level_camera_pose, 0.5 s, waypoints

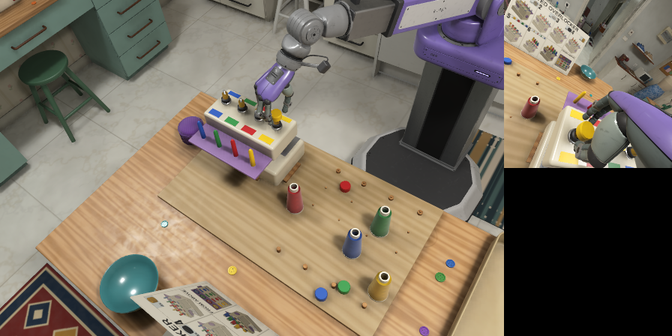R -25 781 721, 1 100 2, -82 2 -57, 38, tips 15 21 122, 24 74 123, 6 74 123, -9 32 78, -18 32 69. Base. Camera 1037, -9 81 58, 99 11 0
R494695430501600502418502443038t500500500i500500500m500500500r500500500l500500500 B500500500

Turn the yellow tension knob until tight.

R494695430500600500497500400029t500505500i500496500m500495500l500500502 B500501500
